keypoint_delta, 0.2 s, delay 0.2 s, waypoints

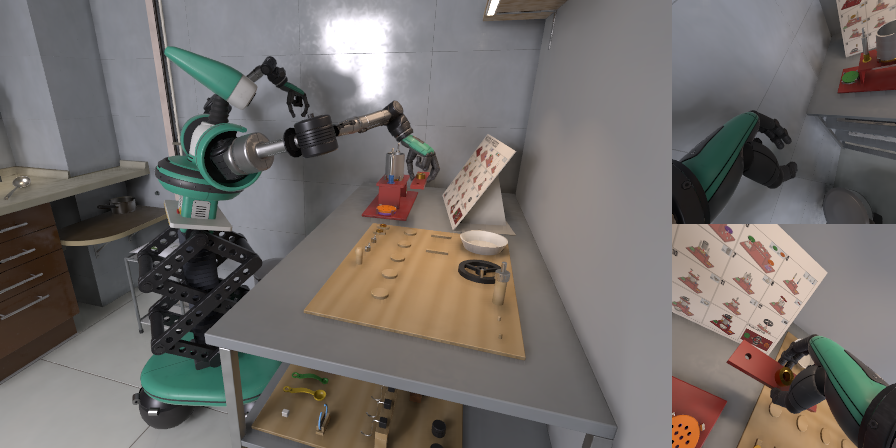R 271 277 1180, 1 100 0, 94 -1 -33, 35, tips 15 22 124, 23 72 125, 7 72 125, -10 42 56, -22 42 51. L -160 118 1671, 5 100 3, -89 6 -45, 28, tips 16 -25 124, 24 -68 126, 6 -68 125, -10 -40 66, -22 -39 59. Base. Camera 447, 0 35 94, 100 0 0

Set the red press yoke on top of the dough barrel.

R481450591512500494484500502t501520495i499491498m500489497r500500500l501500500 L500500501495500498503499502t500500500i500500500m500500500r500500500l500500500 B500500500
